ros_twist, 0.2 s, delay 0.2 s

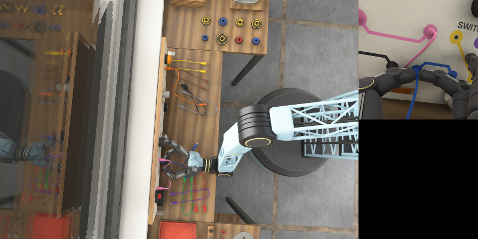R 852 188 94, 100 -8 4, -8 -99 14, 4, tips 0 -17 159, 30 95 176, 0 10 161, -30 94 176. Base. Camera 793 118 1467, 0 -9 -100, -100 -3 1

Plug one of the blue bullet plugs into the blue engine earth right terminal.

twist: {linear: {x: -0.019, y: 0.012, z: -0.004}, angular: {x: 0.00, y: 0.01, z: 0.02}}
gripper: {position: 0.000}
thumb: {thumb_x: 0.000, thumb_y: -0.012, thumb_z: 0.007}
index: {index_x: 0.000, index_y: 0.023, index_z: -0.009}
middle: {middle_x: 0.000, middle_y: 0.018, middle_z: 0.015}
ring: {ring_x: 0.000, ring_y: 0.024, ring_z: -0.011}
cmd_vel: {linear: {x: 0.000, y: 0.000}, angular: {z: 0.00}}
